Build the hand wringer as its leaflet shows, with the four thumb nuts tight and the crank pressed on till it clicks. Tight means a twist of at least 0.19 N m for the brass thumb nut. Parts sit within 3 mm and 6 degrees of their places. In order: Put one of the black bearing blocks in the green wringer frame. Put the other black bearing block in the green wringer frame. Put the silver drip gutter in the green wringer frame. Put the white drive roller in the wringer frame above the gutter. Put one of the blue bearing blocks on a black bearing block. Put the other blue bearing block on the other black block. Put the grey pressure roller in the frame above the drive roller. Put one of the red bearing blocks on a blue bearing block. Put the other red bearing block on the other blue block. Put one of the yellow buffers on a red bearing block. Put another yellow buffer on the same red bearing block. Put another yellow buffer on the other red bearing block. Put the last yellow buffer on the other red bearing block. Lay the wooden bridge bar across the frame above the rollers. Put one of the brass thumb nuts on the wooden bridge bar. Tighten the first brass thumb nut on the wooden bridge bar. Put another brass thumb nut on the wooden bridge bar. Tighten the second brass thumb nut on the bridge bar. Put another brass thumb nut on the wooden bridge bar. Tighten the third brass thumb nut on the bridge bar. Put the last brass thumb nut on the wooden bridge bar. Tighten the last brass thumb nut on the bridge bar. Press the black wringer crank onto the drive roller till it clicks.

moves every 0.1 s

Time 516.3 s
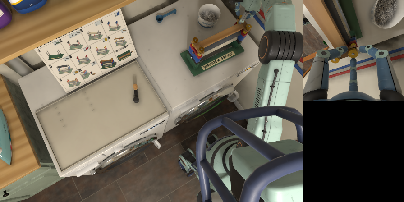C573 R613731427500600500532500595034t500474646i522512647m478512646e602655342

R500500500500446501500
R500500500500446500500
R500500500501447500500
R500500500500446500500
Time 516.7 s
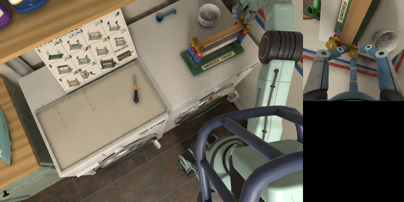C573 R613731427500600500453500588034t500474646i522512647m478512646e602655341

R500500500500446500500
R500500500500446500500
R500499500500446500500
R500500500501446500500
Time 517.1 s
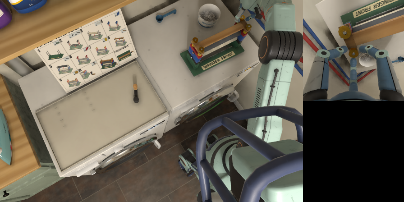C573 R613731427500600500404500526034t500474646i522512647m478512646e602656342

R500500500501446500500
R500500499500446500500
R500500500500446500500
R500500500500450500500
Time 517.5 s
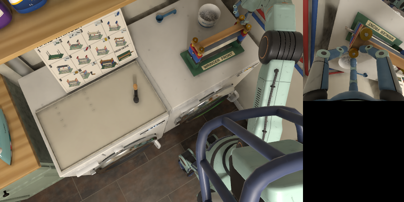C573 R613731427500600500414499448034t500474646i522512647m478512646e602655342

R500500500500469500500
R500500500500489500500
hold
hold
R500501500t500506500i494497500m505497500
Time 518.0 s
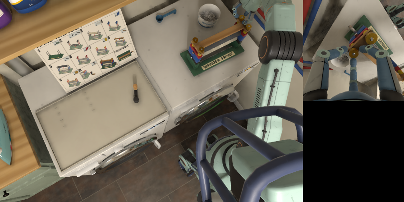C573 R613731427500600499426499433034t500474646i522512647m478512646e602656342

Rt500504500i496498499m503499499
Rt500510496i486492494m514492494
Rt500505500i495497500m504498500
Rt500503501i502501501m498501501
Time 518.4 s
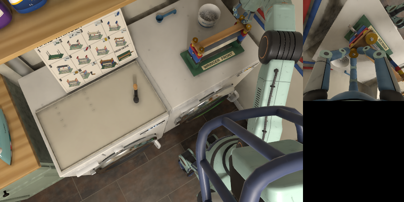C573 R613732427500600499425499433021t500481645i516509646m484509645e602656342

Rt500504498i492496496m507496497
Rt500514491i479488486m520489487
Rt500522486i470483477m530483478
hold
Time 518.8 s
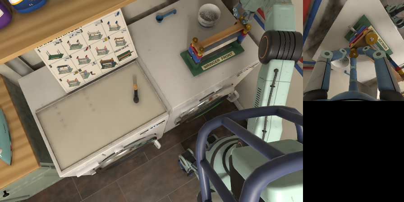C573 R613732427500600499425499434018t500483644i515509645m484508645e602656342

R500499500500504500500i472483479m528486480
R500499500500523500500
R501499500500542500500i471484479
R501499500500552500500m527486481
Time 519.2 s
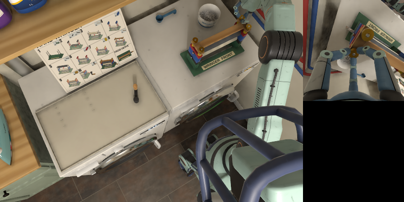C573 R613732427499600500408499461018t500483644i516508645m485508644e602656342

R500499500500554500500
R500499500500554500500
R500499500500553500500
R500499500499553500500
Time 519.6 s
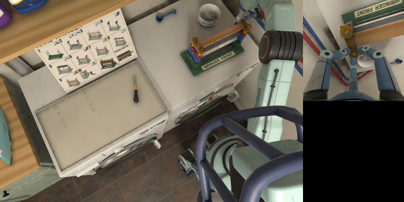C573 R613732427500600500405500530018t500483644i516508645m486508644e602655342

R500499500499553500500
R500499500500553500500
R499499500500553500500
R499499500500554500500
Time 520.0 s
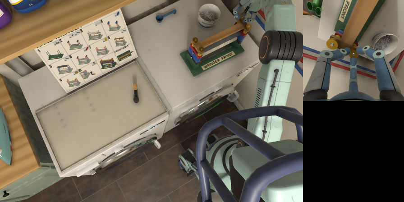C573 R613732427500600500455500589018t500483644i516508645m486508644e602655342

R499499500500554500500
R499499500500553500500
R499499501499553500500
R499499501499554500500i470485479m528487481
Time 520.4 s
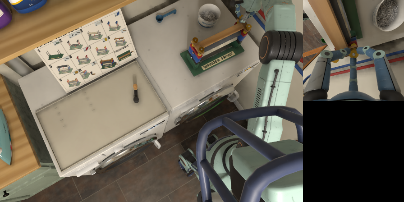C573 R613732427500600500543501590018t500483644i516508645m485508644e602656342

R500499501500554500500
R500499501500553500500
R500499501500550500500
R500499502500531500500
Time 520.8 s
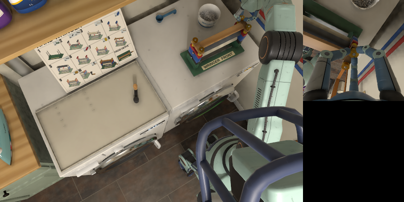C573 R613732426499600499594501534018t500483644i518506645m488510644e602655342

R500499503500512500500i467489479m524483482
R500499503
Ri466491478m522481481
R501499502501502500500
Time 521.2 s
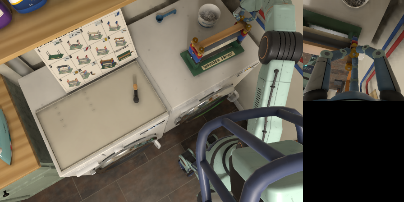C573 R613732426499600499597501524018t500483644i517505645m488512644e602656342

R501499502501516500500i466491478m523480481
R501499502500532500500
R501499501499538500500t501520489i467494479m523478480
R501499500500537500500t501520489i468497480m522475480
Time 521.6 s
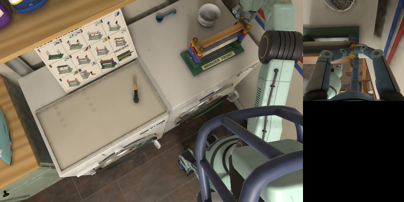C573 R613732427499600500599501486017t500484644i515501644m489515644e602656342

R501499499500524499500t501520489i468500481m520473480
Rt501520489i467501481m519471479
R501499499500502500500t501520489i466503480m519470479
Rt501520489m518469479
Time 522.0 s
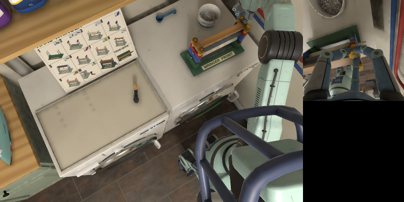C573 R613732427500600500594500466017t500484644i515500644m490515644e602656342

Rt501515492i473501485m517476484
Rt500505497i491499496m506492496
Rt500499500i501500500m499501500
Rt500497500i502502500m497501500
Rt500496500i503504500m495502500
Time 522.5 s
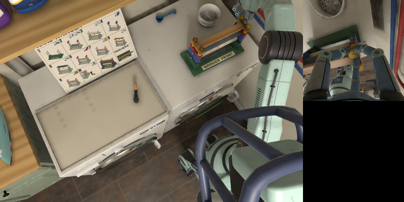C573 R613732427500600500594500465022t500481645i518500644m489517644e602655342

hold
Rm498501500
Rt500501500
R500497500t500499501i502505501m496498501
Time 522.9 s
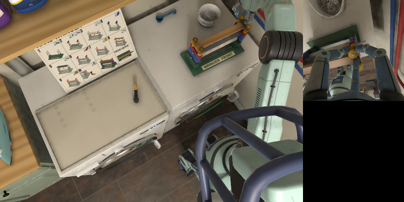C573 R613732427500600500594500465027t500479644i520503644m486518644e602655342

R500486500t500497502i502507502m494497502
R500477500t500496502i502507502m494497502
R500482500t500497501i501505501m496498501
Ri501503501
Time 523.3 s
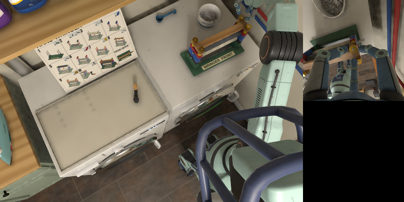C573 R613725427500600500594500465033t500475646i522511646m479514646e602654341

Rt500499500m498499500
hold
Rt500508500i491496500m489505500
Rt500512500i492496501m489506501
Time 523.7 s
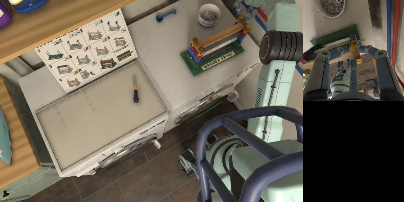C573 R613725427500600500594500465033t500479647i519511647m473516646e602654341

Ri491496500m489506500
Ri495497499m490506500
hold
hold
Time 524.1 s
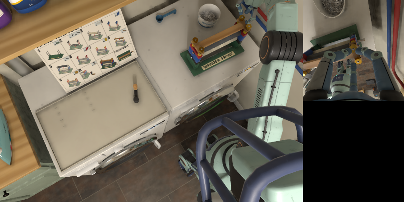C573 R613725427500600500594500465031t500486646i513507646m462522647e602654341

Rm498501500
Ri499500500
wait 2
R490499492501489500500
R480498485502479500500
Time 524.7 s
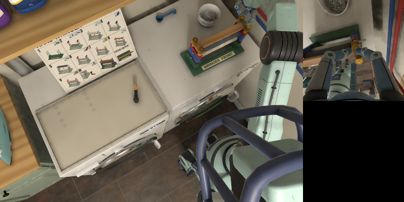C573 R610725425500600501597501476032t500486646i512507646m461522647e601652339

R475496481503476500500
R474497481503475500500
R475497481503474500500
R475497482503474499500
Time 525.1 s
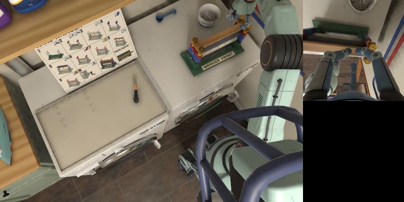C573 R600724418499600505600501509032t500486646i512507646m461522647e596642330

R476497482503475499500
R475497482503475499500
R475497481503475499500
R476498481503475498500
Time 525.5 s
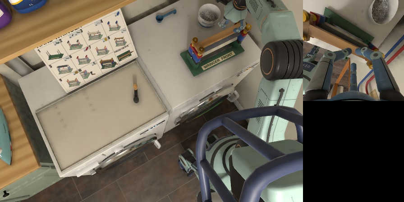C573 R588722409498599510587496550032t500486646i512507646m461522647e592634321

R475498482503474498500
R476497482503475498500
R476497482503476498500
R475497481503475497500
